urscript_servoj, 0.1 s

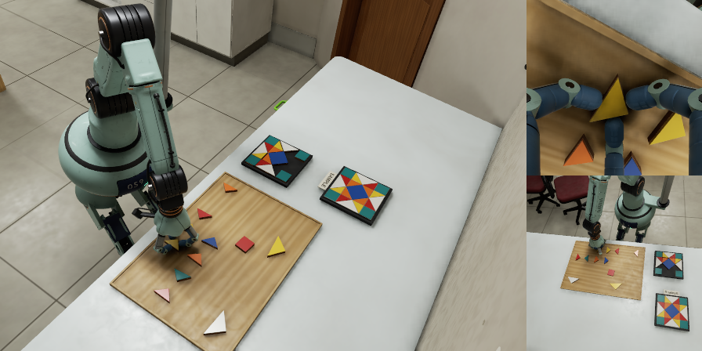R joints 13 19 122 4 29 -117, 366 -94 12, -1 -1 -100, -18 98 0, 25, tips 0 -20 133, 17 10 133, -18 10 133. Torso joints 175. Base. Camera 987 -475 1036, -45 53 -72, 70 71 8
servoj([0.2307, 0.3259, 2.1283, 0.0738, 0.5078, -2.0391])
rq_move(211)
set_thumb([0.000, -0.020, 0.133])
set_index([0.017, 0.010, 0.133])
set_middle([-0.018, 0.010, 0.133])
set_torso([0.175])
set_base([0.000, 0.000, 0.0000])

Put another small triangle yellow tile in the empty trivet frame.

rq_move(226)
set_thumb([0.000, -0.016, 0.131])
set_index([0.012, 0.007, 0.130])
set_middle([-0.013, 0.007, 0.130])
